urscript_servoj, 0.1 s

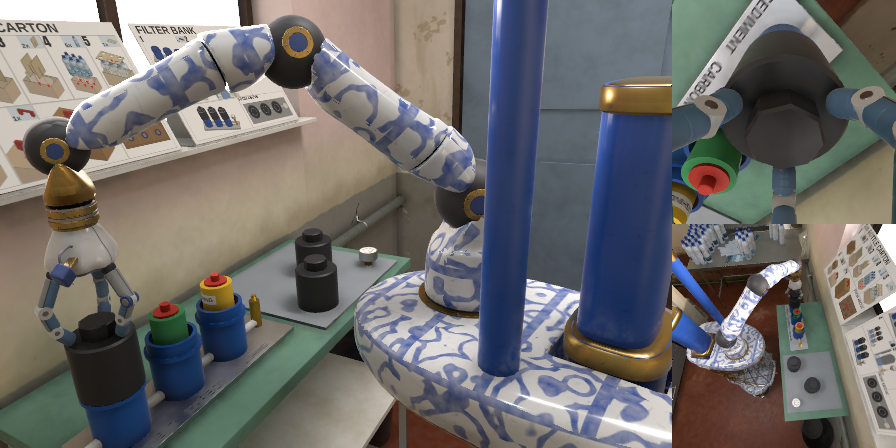R joints -40 44 22 73 -17 66 39, 397 452 199, 1 0 -100, 91 42 1, 61, tips 0 -39 146, 34 20 147, -34 19 146. Torso joints 565. Base. Camera -276 679 541, 64 -70 -32, -75 -66 -5
servoj([-0.7048, 0.7598, 0.3914, 1.2721, -0.3026, 1.1544, 0.6810])
rq_move(145)
set_thumb([0.000, -0.039, 0.146])
set_index([0.034, 0.020, 0.147])
set_middle([-0.034, 0.019, 0.146])
set_torso([0.565])
set_base([0.000, 0.000, 0.0000])

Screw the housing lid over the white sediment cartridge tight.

servoj([-0.7061, 0.7597, 0.3898, 1.2705, -0.3011, 1.1560, 0.6867])
rq_move(149)
set_thumb([0.000, -0.037, 0.146])
set_index([0.031, 0.018, 0.147])
set_middle([-0.032, 0.018, 0.146])
set_base([0.000, 0.000, 0.0002])
